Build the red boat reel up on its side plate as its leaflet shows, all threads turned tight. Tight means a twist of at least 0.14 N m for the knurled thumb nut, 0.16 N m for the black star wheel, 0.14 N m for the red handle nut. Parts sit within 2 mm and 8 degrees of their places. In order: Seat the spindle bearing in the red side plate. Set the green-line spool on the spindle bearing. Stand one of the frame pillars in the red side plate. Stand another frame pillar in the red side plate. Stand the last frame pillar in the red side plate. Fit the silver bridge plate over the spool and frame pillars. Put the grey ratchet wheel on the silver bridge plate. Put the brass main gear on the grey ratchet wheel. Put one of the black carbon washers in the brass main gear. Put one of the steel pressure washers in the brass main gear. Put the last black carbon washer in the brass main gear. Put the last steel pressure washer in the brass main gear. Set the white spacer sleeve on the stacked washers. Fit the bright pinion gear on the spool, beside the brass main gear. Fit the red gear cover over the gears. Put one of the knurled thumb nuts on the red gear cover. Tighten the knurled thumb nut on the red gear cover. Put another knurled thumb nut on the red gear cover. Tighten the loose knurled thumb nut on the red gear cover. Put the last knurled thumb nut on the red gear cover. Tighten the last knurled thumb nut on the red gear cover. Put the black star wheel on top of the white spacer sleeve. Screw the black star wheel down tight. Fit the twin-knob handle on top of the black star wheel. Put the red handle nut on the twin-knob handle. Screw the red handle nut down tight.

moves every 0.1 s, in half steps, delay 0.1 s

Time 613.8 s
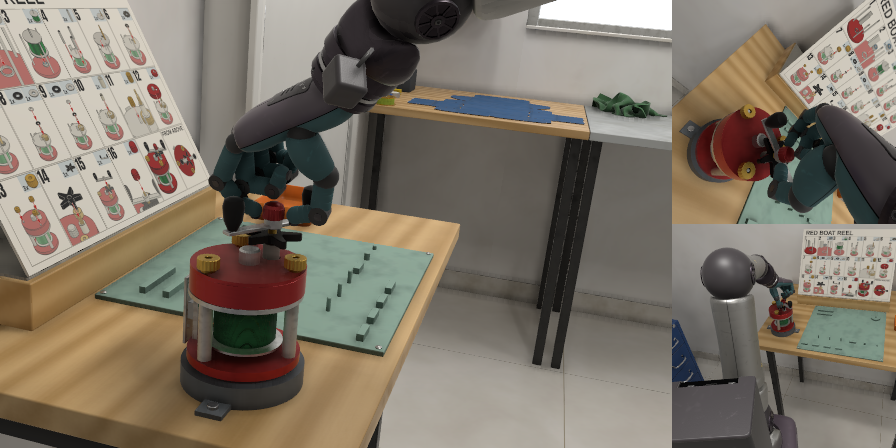C517 R491549412507597523404500528012t517528606i518566607m506544574r490540566l479539560e597466401

hold
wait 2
Rt500505500i500496501
hold
R503498503i500495500
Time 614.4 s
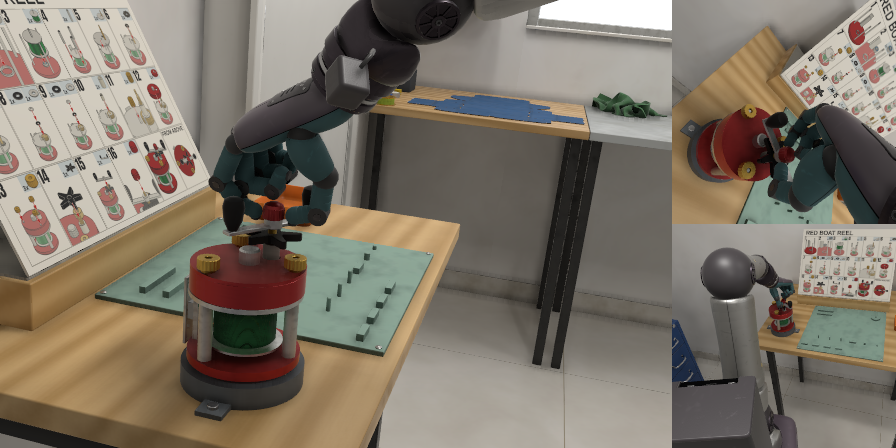C517 R491549412507597523404500527009t517530607i518564608m506544574r490540566l479539560e597466401

Rt500502500i500499500
Rt500501498i501495497l500500499
Rt502511494i503487493m500500497r500500498l500500498
Rt503519489i505479487r500500497l501500497
Rt503520488i505479486m500500497
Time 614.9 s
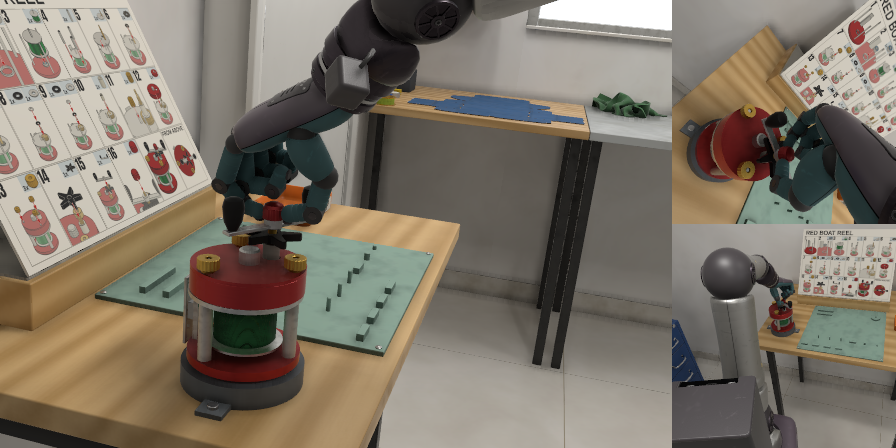C517 R491549412507597523404500527004t518533605i519561607m507544573r490540565l478539559e597466401

R503498500500508500500t503522487i504478486m500500497r500500497l501501497
R503496500500522500500m500500497r500500497
R501496501501536501500m500500497l501501498
R501498501501544501500m500500497r500500497l500500498
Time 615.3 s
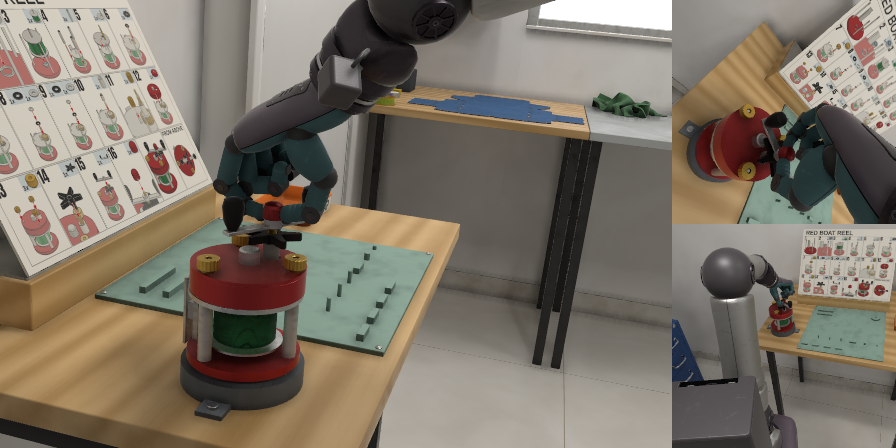C517 R491549412508597523405501532003t517534606i518560607m507544569r490540561l479540555e597466401

R501498501501548501500
R504498501500548500500m500500497r500501497l500500498
R504498501500544500500
R504498504500536500500m500500497l500501498
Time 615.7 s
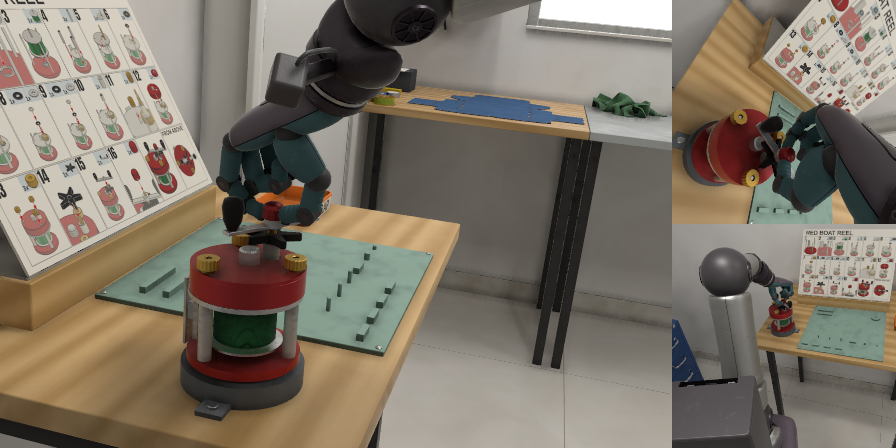C517 R491549412513597520416500554003t516534606i519560608m507544565r491540558l479540553e593467398

R504498504500528500500m500501498r499501498
R506498506500522500500
R507498504500518500500
R507498504500518500500r500502499l500501499
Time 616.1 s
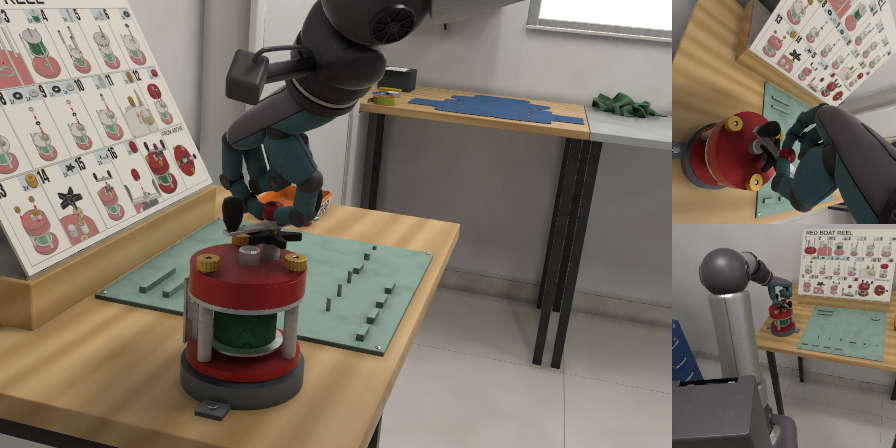C517 R491549411516597518425500566003t517534606i519560608m507545563r490541557l478541551e589469396

R507498504499518499500
R506498506499518499500
R507498504499518499500
R508498506500518500500
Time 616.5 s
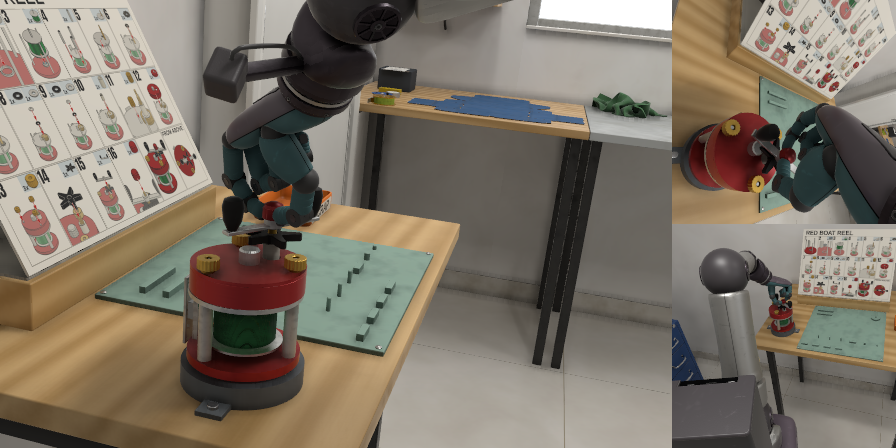C517 R491549411518597517431500572003t516534606i519560608m507545563r490543556l478542551e587470395

R508498506500518500500
R503498503500498500500
hold
Rt506522485
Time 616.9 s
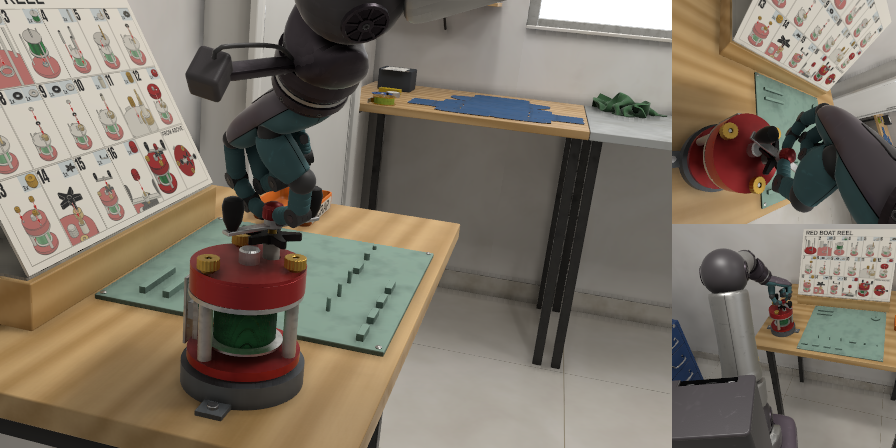C517 R491549411518597516434500576003t516534606i519560608m507545563r490543556l478542551e585470395

hold
hold
hold
R503498503499512501500
R504498504499522501500
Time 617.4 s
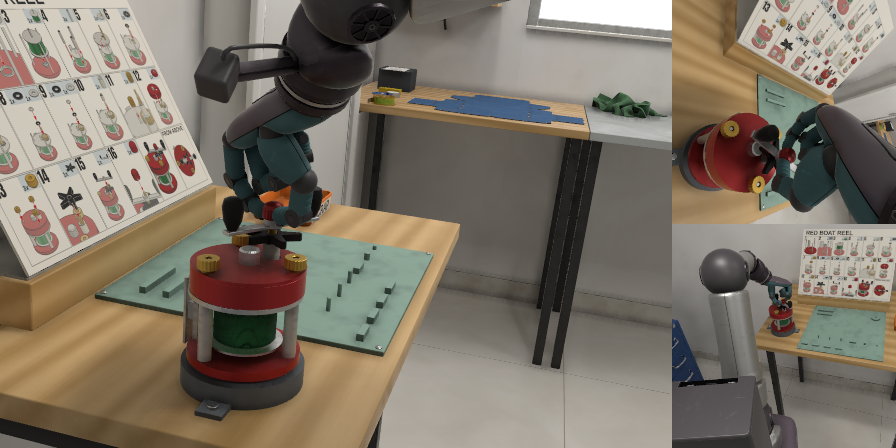C517 R491549411518597517432500574004t516534606i519560608m507545563r490543556l478542551e586470395

R504498504500522500500
R504498504500516500500
hold
hold
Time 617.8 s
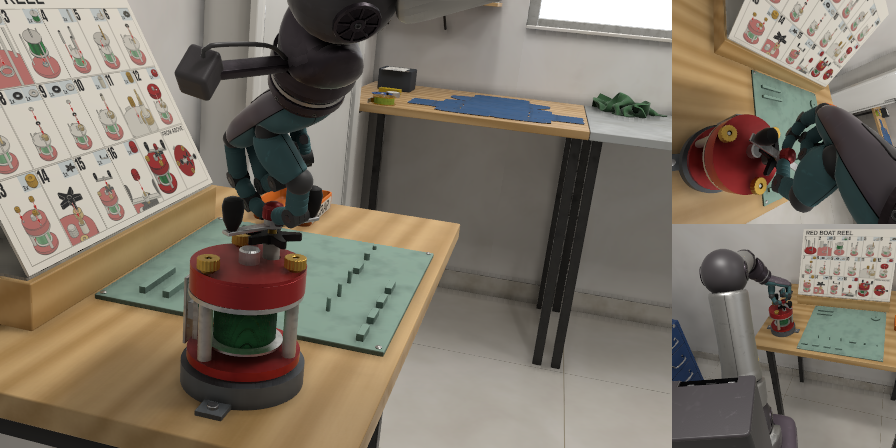C517 R491549411519597515440500580004t516534606i519560608m507545563r490543556l478542551e584471394

R506498503
hold
R503498503500502500500
R503498503500512500500
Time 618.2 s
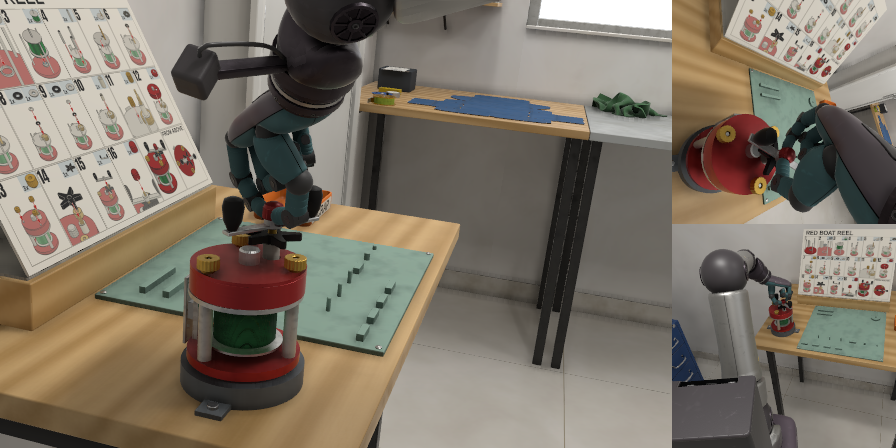C517 R491549411519597515441500581004t517534606i519560608m507545563r490543556l478542551e584471394

R503498503500520500500
R503498503499520499500
hold
hold
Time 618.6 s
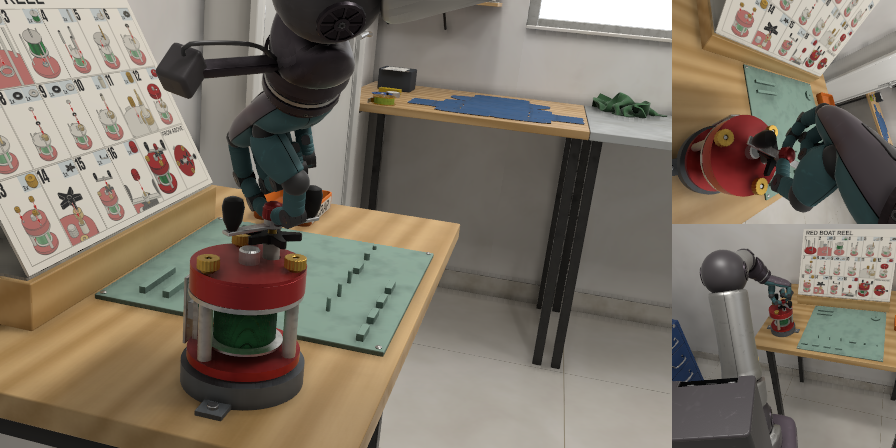C517 R491549411521597513448500585003t517534606i519560608m507545563r490543556l478542551e582472393

hold
hold
R501498501499514501500
R501498501499522501500
R501498501500522500500
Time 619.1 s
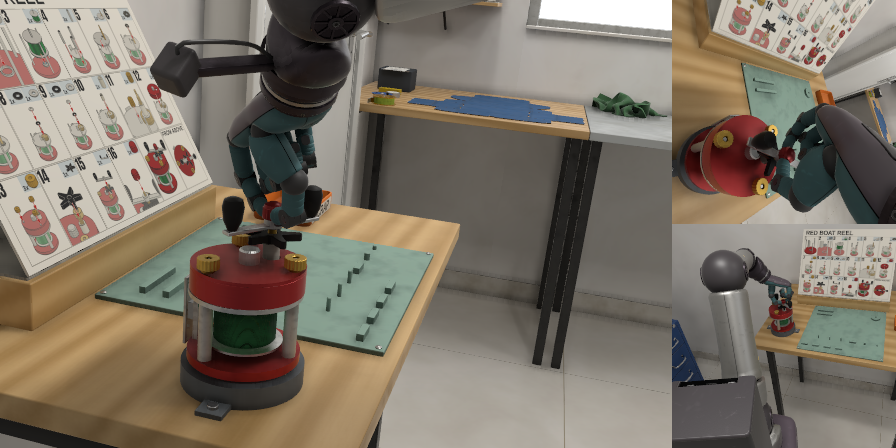C517 R491549411521597512450500587003t517534606i519560608m507545563r490543556l478542551e581473393

hold
R501498501500508500500
hold
Rt507522485i504479487
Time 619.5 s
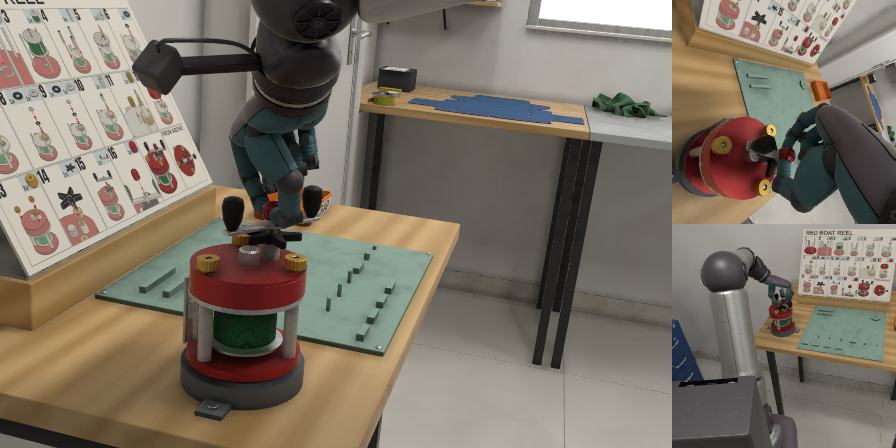C517 R491549411522597511458499591003t516534606i519560608m507545563r490543556l478542551e579474392

hold
hold
R501498501499512499500
R501498501499522499500
R503498503499522499500
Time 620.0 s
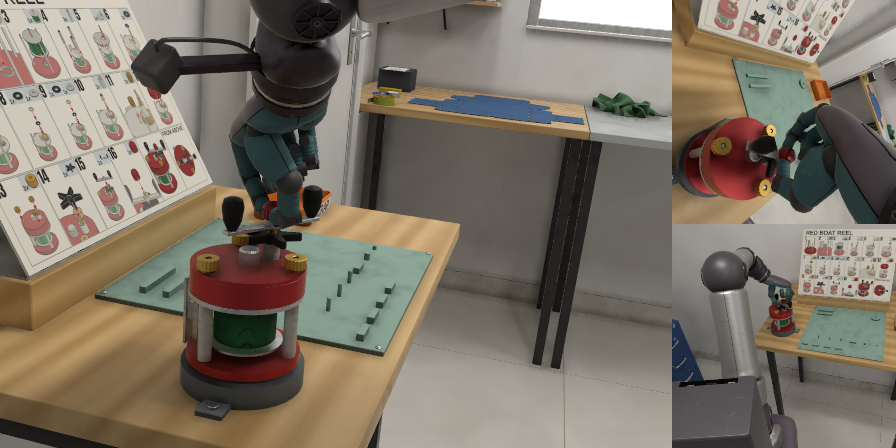C517 R491549411522597510459499591004t516534606i519560608m507545563r490543556l478542551e579474392

R504498501500516500500
hold
hold
hold
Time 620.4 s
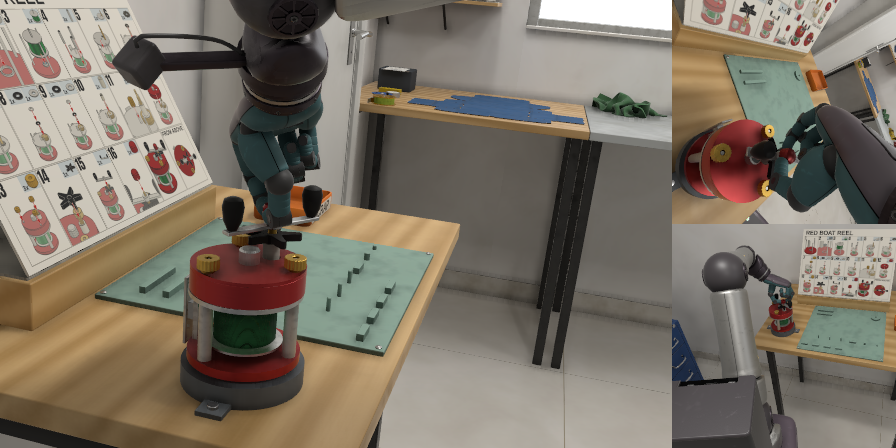C517 R491549411523597508468500595003t519534606i518560608m507545563r490543556l478542551e576475391

hold
R506500503500512500500
R507500504500522500500
R507500504500522500500
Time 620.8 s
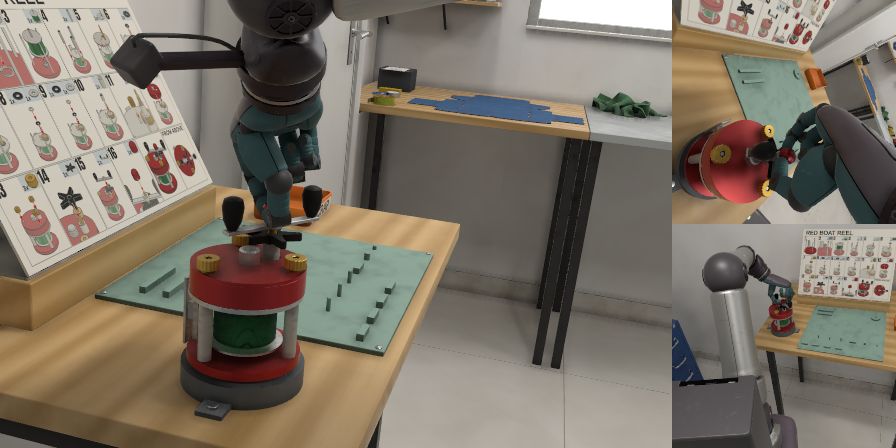C517 R491549411523597507470500595003t519534606i519560608m507545563r490543556l478542551e576476391

R507500504500516500500
hold
hold
hold
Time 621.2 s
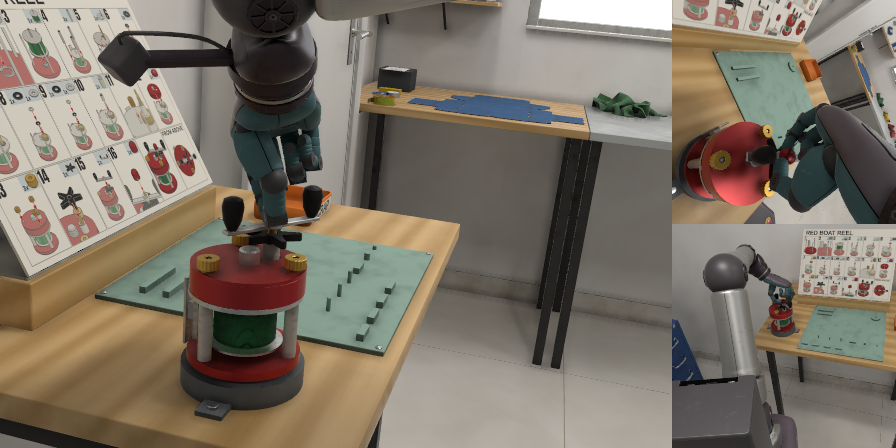C517 R490549411524597506477500597003t519534606i519559608m507545563r490543556l478542551e574477391

hold
R501498501500500500500
hold
hold
hold
R501498501500500500500
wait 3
